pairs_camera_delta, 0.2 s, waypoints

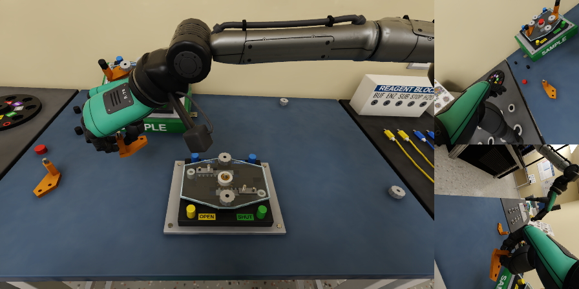R -174 -5 382, -28 35 89, -90 23 -37, 7, tips 15 36 124, 23 58 125, 7 58 125, -9 40 60, -21 39 54. L -454 3 294, -5 73 68, 10 68 -72, 96, tips 15 12 123, 21 -106 124, 4 -106 125, -13 -107 122, -28 -104 102. Base. Head -16 32. Camera 382, 5 -73 -68

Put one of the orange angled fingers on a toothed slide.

R: position x=+52 y=+1 z=-18 rotation rx=-0.8 ry=+7.8 rz=+6.6 grip=-7 thumb thumb_x=+2 thumb_y=+15 thumb_z=-5 index index_x=-1 index_y=-7 index_z=-2 middle middle_x=-1 middle_y=-7 middle_z=-3 ring ring_x=+0 ring_y=+1 ring_z=-3 little little_x=+0 little_y=+0 little_z=-1 | L: position x=+0 y=+0 z=+0 rotation rx=+0.0 ry=-0.1 rz=+0.0 thumb thumb_x=+0 thumb_y=+0 thumb_z=+0 middle middle_x=+0 middle_y=+0 middle_z=+0 | base forward=+0 left=+0 turn_left=+0.0 | head pan=-0.2 tilt=-0.1
